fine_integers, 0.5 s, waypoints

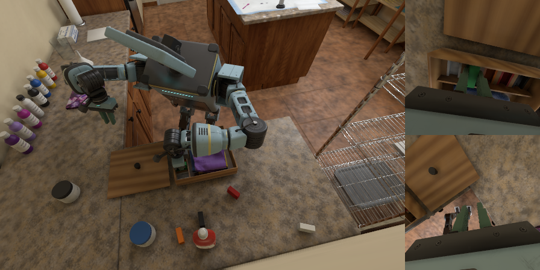R 441 -221 1094, 16 0 -99, 16 -99 2, 22. L 492 133 952, 0 0 -100, -87 -49 0, 19. Base. Camera 825 398 1763, -53 -23 -82, -32 95 -5
44064,-22098,109405,31102,2541,2557,2217,49181,13261,95219,-27129,15836,9,1872,0,0,0

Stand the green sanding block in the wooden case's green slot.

44092,-22083,109364,31102,2540,2556,2217,49189,13257,94953,-27181,15753,-1,1522,2,8,-6
